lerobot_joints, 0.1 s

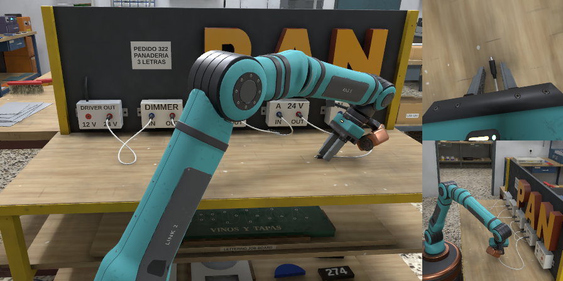R joints 76 26 78 17 103 33, 305 -707 16, 17 50 -85, 94 -33 -1, 32. Camera -458 -14 440, 86 -36 -37, -38 -92 1
{"j1.pos": 75.8, "j2.pos": 25.6, "j3.pos": 78.2, "j4.pos": 17.1, "j5.pos": 103.1, "j6.pos": 33.3, "grip.pos": 29}

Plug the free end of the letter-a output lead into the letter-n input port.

{"j1.pos": 75.8, "j2.pos": 25.6, "j3.pos": 78.1, "j4.pos": 17.1, "j5.pos": 103.2, "j6.pos": 33.3, "grip.pos": 0}
